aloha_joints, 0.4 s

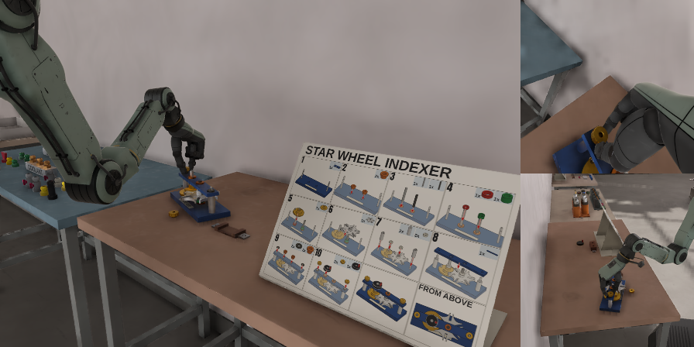R joints -44 22 100 -8 -86 11, 539 424 100, 1 0 -100, 86 51 1, 6, tips 20 38 148, 22 73 149, 8 54 76, -14 52 68. Torso joints 677. Base. Camera 107 -821 442, 47 84 -27, 87 -49 -1
[-0.765, 0.391, 1.739, -0.145, -1.493, 0.197, 0.05, 0.020, 0.038, 0.148, 0.022, 0.073, 0.149, 0.008, 0.054, 0.076, -0.014, 0.052, 0.068, 0.677, 0.000, 0.000, 0.000]

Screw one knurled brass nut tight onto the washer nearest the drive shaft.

[-0.771, 0.395, 1.736, -0.142, -1.495, 0.200, 0.08, 0.019, 0.037, 0.148, 0.023, 0.076, 0.149, 0.008, 0.053, 0.076, -0.014, 0.052, 0.068, 0.677, 0.000, 0.000, 0.001]
